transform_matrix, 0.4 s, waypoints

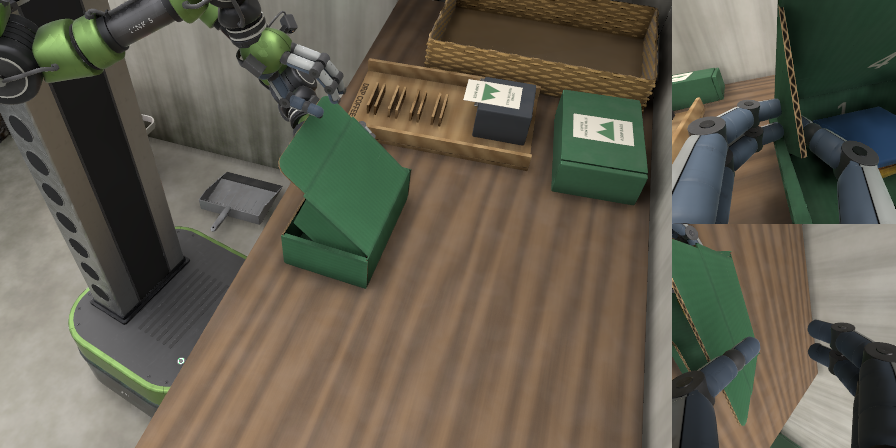R 488 60 1095, 79 19 -58, 59 3 81, 42, tips 0 -30 146, 12 29 147, -12 29 147. L 511 166 913, 100 -3 -4, -4 -98 -21, 0, tips 0 9 143, 12 -9 144, -12 -6 145. Base. Camera 933 -601 1687, -36 56 -74, 84 54 0
right matrix: -0.173 0.590 0.789 0.488 0.981 0.031 0.191 0.060 0.088 0.807 -0.584 1.095; gripper: 0.042; thumb: 0.000 -0.030 0.146; index: 0.012 0.029 0.147; middle: -0.012 0.029 0.147
left matrix: 0.033 -0.036 0.999 0.511 -0.213 -0.977 -0.028 0.166 0.976 -0.212 -0.040 0.913; gripper: 0.000; thumb: 0.000 0.009 0.143; index: 0.012 -0.009 0.144; middle: -0.012 -0.006 0.145
base: 0.000 0.000 0.000

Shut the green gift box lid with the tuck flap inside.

right matrix: -0.190 0.591 0.784 0.492 0.982 0.116 0.151 0.074 -0.002 0.798 -0.602 1.095
left matrix: 0.037 -0.041 0.998 0.511 -0.215 -0.976 -0.032 0.166 0.976 -0.214 -0.045 0.910; thumb: 0.000 0.002 0.140; index: 0.012 0.003 0.140; middle: -0.012 -0.004 0.143
